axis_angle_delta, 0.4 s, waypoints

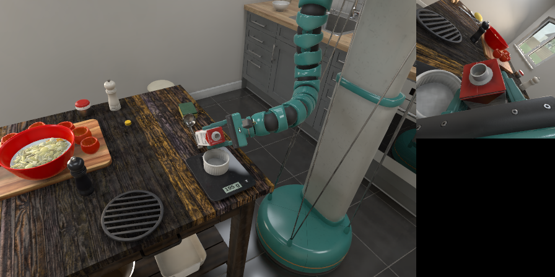R 635 -25 117, 90 -36 -24, -2 -58 81, 54. Camera 978 631 702, -36 -69 -62, -89 46 0

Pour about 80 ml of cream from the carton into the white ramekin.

position: 0.0 -0.8 -0.5; rotation: -1.00 0.05 -0.02 16.9; gripper: 5.2
